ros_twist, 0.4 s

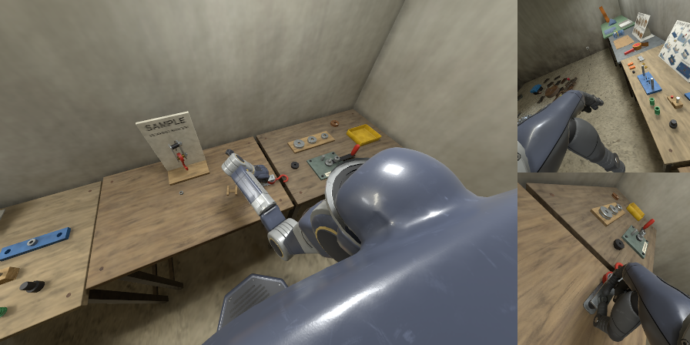R 470 -319 861, 1 0 -100, -6 -100 0, 5, tips 17 32 106, 18 60 108, 6 44 64, -10 42 58, -22 41 52. L 341 480 1251, 25 8 -97, -3 -100 -9, 96, tips 15 12 123, 21 -106 124, 4 -106 125, -13 -107 122, -28 -104 102. Base. Head -36 53. Camera 92 -42 1544, 49 -36 -80, -59 -81 0

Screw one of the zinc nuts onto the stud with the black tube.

right_twist: {linear: {x: 0.000, y: 0.006, z: -0.001}, angular: {x: 0.00, y: 0.00, z: -2.08}}
right_gripper: {position: 0.001}
right_thumb: {thumb_x: 0.000, thumb_y: 0.000, thumb_z: 0.000}
right_index: {index_x: 0.000, index_y: 0.000, index_z: 0.000}
right_middle: {middle_x: 0.000, middle_y: 0.000, middle_z: 0.000}
right_ring: {ring_x: 0.000, ring_y: 0.000, ring_z: 0.000}
right_little: {little_x: 0.000, little_y: 0.000, little_z: 0.000}
left_twist: {linear: {x: 0.001, y: 0.000, z: 0.000}, angular: {x: 0.00, y: 0.00, z: 0.00}}
left_gripper: {position: 0.096}
left_thumb: {thumb_x: 0.000, thumb_y: 0.000, thumb_z: 0.000}
left_index: {index_x: 0.000, index_y: 0.000, index_z: 0.000}
left_middle: {middle_x: 0.000, middle_y: 0.000, middle_z: 0.000}
left_ring: {ring_x: 0.000, ring_y: 0.000, ring_z: 0.000}
left_little: {little_x: 0.000, little_y: 0.000, little_z: 0.000}
cmd_vel: {linear: {x: 0.000, y: 0.000}, angular: {z: 0.000}}
head: {pan: 0.00, tilt: 0.00}
